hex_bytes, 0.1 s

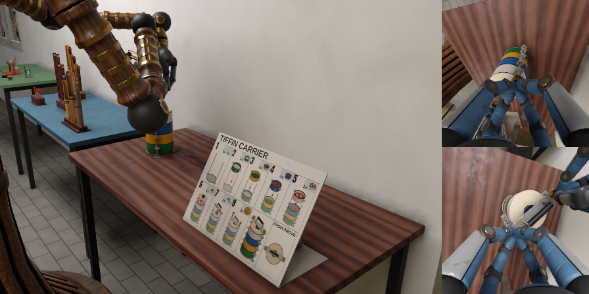R -250 344 1495, 2 95 31, 100 -4 7, 7, tips 0 -14 179, 10 -1 178, 0 13 180, -9 0 178. L -244 347 1635, -1 95 -31, 25 30 92, 10, tips 0 16 178, 8 1 177, -1 -14 178, -11 1 178. Base. Camera 581, 0 34 94, 100 0 0

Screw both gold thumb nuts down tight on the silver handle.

8008008007FE7F45B1FFF80080080080080080080080080080080080080080080080180B5BDFFF800800800800800800800800800800800800800800800
